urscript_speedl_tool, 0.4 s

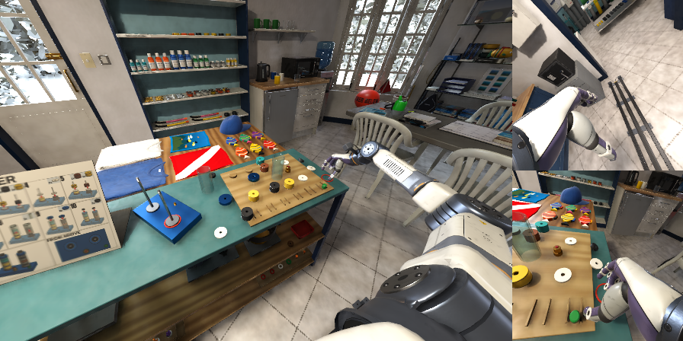R 337 497 646, -42 90 -4, -10 0 100, 42, tips 15 8 124, 15 86 126, 6 44 74, -10 40 66, -21 39 60. L -668 252 -388, 0 100 0, 82 0 58, 96, tips 15 12 123, 21 -106 124, 4 -106 125, -13 -107 122, -28 -104 102. Base. Head -28 37. Camera 556, 0 60 80, 100 0 0

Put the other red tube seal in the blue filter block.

speedl(in_tool([-0.054, 0.018, -0.025, -0.01, 0.01, 0.03]), a=5) # right
rq_move(143) # right
set_thumb([0.000, 0.000, 0.000]) # right
set_index([0.000, 0.000, 0.000]) # right
set_middle([0.000, 0.000, 0.000]) # right
set_ring([0.000, 0.000, 0.000]) # right
set_little([0.000, 0.000, 0.000]) # right
speedl(in_tool([0.000, 0.000, 0.000, 0.00, 0.00, 0.00]), a=5) # left
rq_move(0) # left
set_thumb([0.000, 0.000, 0.000]) # left
set_index([0.000, 0.000, 0.000]) # left
set_middle([0.000, 0.000, 0.000]) # left
set_ring([0.000, 0.000, 0.000]) # left
set_little([0.000, 0.000, 0.000]) # left
set_base([0.000, 0.000, 0.000])
set_head([0.00, 0.00])
